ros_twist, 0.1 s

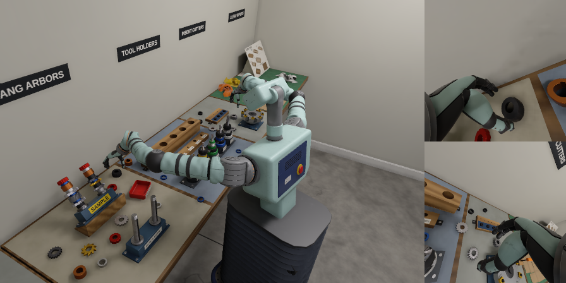R 554 -363 235, 0 0 -100, 93 -36 0, 58, tips 13 4 104, 20 74 106, 5 74 105. L 713 379 57, 0 0 -100, -70 -71 0, 62, tips 13 -2 105, 20 -77 105, 6 -77 106. Base. Camera -407 944 1002, 55 -64 -55, -73 -68 6

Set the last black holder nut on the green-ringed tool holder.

right_twist: {linear: {x: 0.000, y: 0.000, z: 0.000}, angular: {x: 0.00, y: 0.00, z: 0.00}}
right_gripper: {position: 0.058}
right_thumb: {thumb_x: 0.000, thumb_y: 0.000, thumb_z: 0.000}
right_index: {index_x: 0.000, index_y: 0.000, index_z: 0.000}
right_middle: {middle_x: 0.000, middle_y: 0.000, middle_z: 0.000}
left_twist: {linear: {x: 0.000, y: 0.000, z: 0.000}, angular: {x: 0.00, y: 0.00, z: 0.00}}
left_gripper: {position: 0.062}
left_thumb: {thumb_x: 0.000, thumb_y: 0.000, thumb_z: 0.000}
left_index: {index_x: 0.000, index_y: 0.000, index_z: 0.000}
left_middle: {middle_x: 0.000, middle_y: 0.000, middle_z: 0.000}
cmd_vel: {linear: {x: 0.000, y: 0.000}, angular: {z: 0.00}}
